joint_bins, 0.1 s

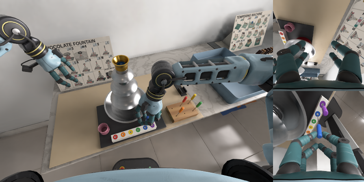R joints 94 39 -101 125 -75 71 37, 299 -44 194, -26 21 -94, -72 -70 4, 7, tips 19 -9 130, 19 14 130, -19 4 130, -19 -6 130. L joints 82 68 -70 104 -83 89 61, 483 280 279, 11 -23 -97, 91 42 0, 65, tips 18 40 131, 19 -41 131, -19 -40 131, -19 40 131. Torso joints 728. Base. Head -3 54. Camera 127 -2 638, 59 -3 -81, -5 -100 0

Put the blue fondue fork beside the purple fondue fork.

128 128 128 128 128 128 128 0 128 128 128 128 128 128 128 128 128 128 128 128 128 128 128 128 128 128 128 147 128 128 128 128 128 128 128 128 128 128 128 128 128 128 128 128 128 128
